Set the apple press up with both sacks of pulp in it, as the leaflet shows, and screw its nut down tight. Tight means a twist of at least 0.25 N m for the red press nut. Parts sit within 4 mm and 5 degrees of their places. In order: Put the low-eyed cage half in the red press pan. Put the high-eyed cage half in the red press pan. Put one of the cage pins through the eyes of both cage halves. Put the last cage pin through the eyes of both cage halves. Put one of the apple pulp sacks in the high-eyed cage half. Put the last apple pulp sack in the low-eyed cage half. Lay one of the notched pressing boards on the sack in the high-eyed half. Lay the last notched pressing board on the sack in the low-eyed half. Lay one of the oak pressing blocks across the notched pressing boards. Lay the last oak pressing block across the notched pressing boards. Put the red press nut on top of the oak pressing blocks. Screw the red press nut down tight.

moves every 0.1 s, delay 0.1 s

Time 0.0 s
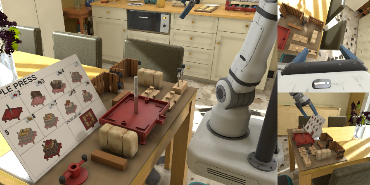C528 R548555546458581542516461591110e595517432

hold
R500503500
R500510500e500509500
R500518500e500518500
R500522500e500523500
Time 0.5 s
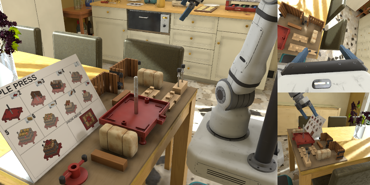C528 R548559546458581542515461591110e595518431

R500522500e500522500
R500519500e500521500
R500512500e500516500
hold
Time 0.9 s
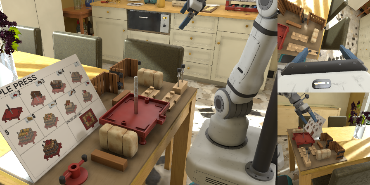C528 R548568546458580542516461591110e595528431

hold
hold
hold
hold
R490502494499496500500
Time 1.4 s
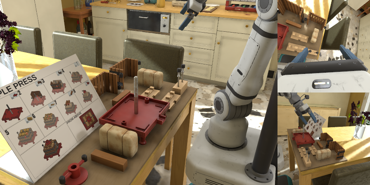C528 R548568546458580542516460591110e595530431

R478503487499492500500
R467505478498487500500
R460505470498483499500
R457505464498480499500
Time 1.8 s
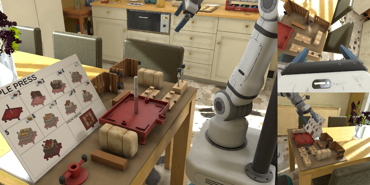C528 R541569542455581538508461592110e597530432

R457504461498479500460
R460503457497479500460
R463502454497479500460
R466501451498478501460
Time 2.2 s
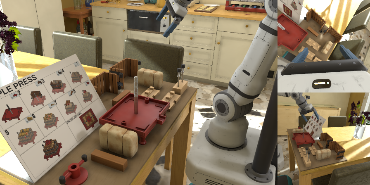C528 R522571524447583519478465591106e603529436

R469501449498478501460
R473500446497478500460
R476500445497478500460
R481501445497477500466
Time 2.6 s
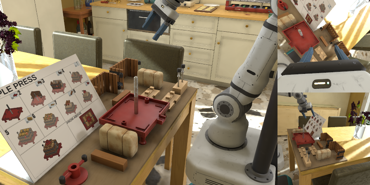C528 R508572503445583500450467580070e609530440

R485502447497477500500
R487503457497480499500
R486505471496484498500
R481512487494488495500
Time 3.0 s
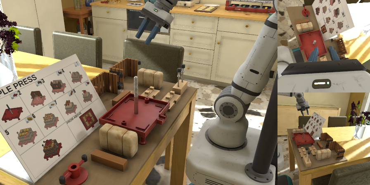C528 R501573481449583480427470562036e611529446

R475518500492490494500
R469518513492493494500
R466515525493496496500
R465512535494498498500
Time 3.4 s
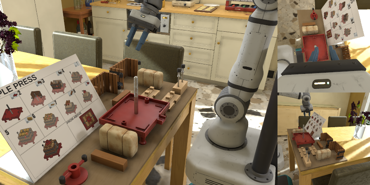C528 R491579480460584465417482553036e596526455

R466511540495499499500
R467513541496499499500
R468516541495499500500
R470522539495498500500
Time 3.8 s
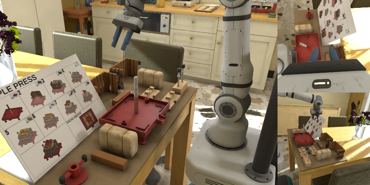C528 R477584496463582457415489552036e574527469

R471526537494498500500
R472530535494498499500
R474532535495498500500
R476535533495498500500
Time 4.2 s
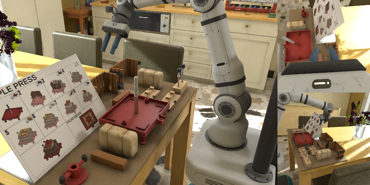C528 R465593511465579450414493550036e556534485

R478537532495499500500
R480539530495499500500
R483538527495499500500
R487532520496499500500
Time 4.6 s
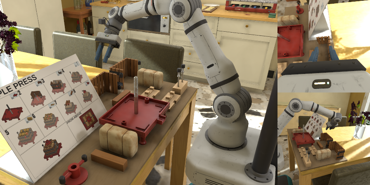C528 R454610527467574442412498548036e542547500

R490524513498499500500
R495512506
R499504502
hold
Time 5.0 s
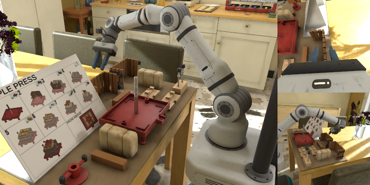C528 R450621533468572438411501546036e535556508

hold
R498507495
R495514490
R493522486
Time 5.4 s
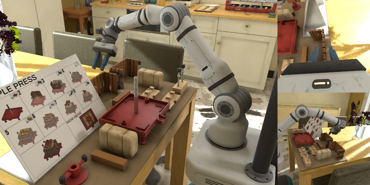C528 R450621533468572439411500546036e535556508

R493526485500499500500
R494524487
R495518490
R497513493
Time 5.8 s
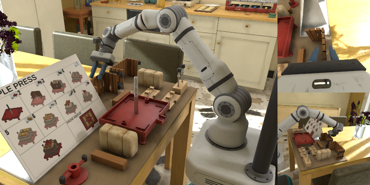C528 R447632527469572438411500546036e532557507

R498511495
R499507498
R500502499
hold
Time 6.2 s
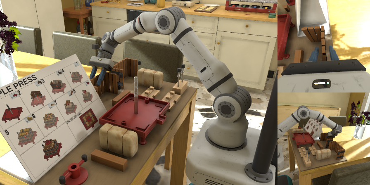C528 R446637524469572438411500546036e530558506

hold
R500500500500500500464
hold
hold
hold
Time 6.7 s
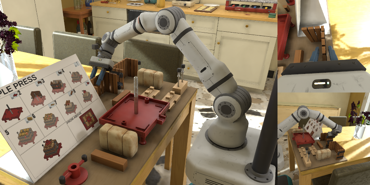C528 R446637524469572438411500546027e530558506

hold
hold
R501499500
R505494498
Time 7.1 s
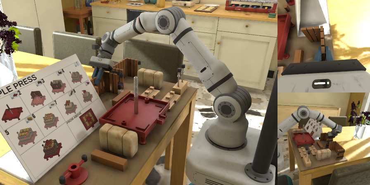C528 R446637524468572438411500546012e530558506

R509488496
R513480495
R517475493
R524469489
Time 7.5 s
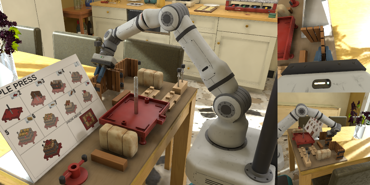C528 R450632523468572439411500546012e534554504

R531464484
R535462480
R536463476
R534467472
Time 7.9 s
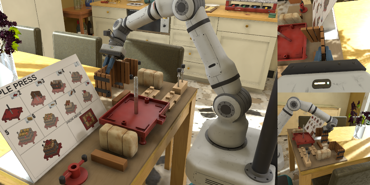C528 R463617515468572439411500546012e545543496

R530472469499500500500
R522480467
R515488466
R510498462
